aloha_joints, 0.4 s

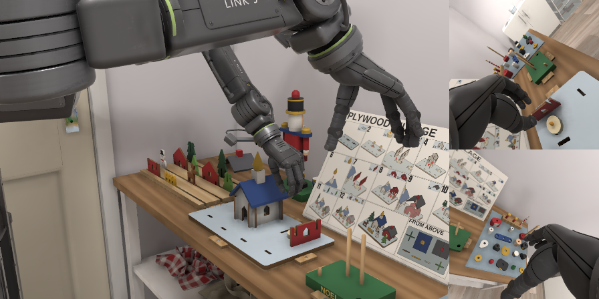R joints 65 84 -60 111 72 -63 29, 500 -401 1117, 0 0 -100, 100 0 0, 81, tips 13 -10 103, 18 89 104, 3 90 105, -11 90 102, -24 88 86. L joints 94 19 -137 88 31 -8 59, 540 26 893, 17 1 -99, -41 91 -6, 20, tips 13 -23 105, 20 -55 105, 6 -55 105, -8 -34 55, -18 -33 49. Torso joints 815. Base. Camera 203 -954 1280, 19 94 -27, 98 -21 -4
[1.633, 0.333, -2.399, 1.543, 0.541, -0.134, 1.036, 0.25, 0.013, -0.023, 0.105, 0.020, -0.055, 0.105, 0.006, -0.055, 0.105, -0.008, -0.034, 0.055, -0.018, -0.033, 0.049, 1.139, 1.470, -1.045, 1.935, 1.265, -1.098, 0.512, 1.00, 0.013, -0.010, 0.103, 0.018, 0.089, 0.104, 0.003, 0.090, 0.105, -0.011, 0.090, 0.102, -0.024, 0.088, 0.086, 0.815, 0.000, 0.000, 0.000]

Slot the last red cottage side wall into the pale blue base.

[1.577, 0.690, -2.248, 2.040, 0.371, -0.683, 1.076, 0.25, 0.013, -0.023, 0.105, 0.020, -0.055, 0.105, 0.006, -0.055, 0.105, -0.008, -0.033, 0.055, -0.017, -0.033, 0.050, 1.119, 1.468, -1.031, 1.934, 1.259, -1.094, 0.513, 1.00, 0.013, -0.010, 0.103, 0.018, 0.089, 0.104, 0.003, 0.090, 0.105, -0.011, 0.090, 0.102, -0.024, 0.088, 0.086, 0.818, 0.000, 0.000, 0.000]
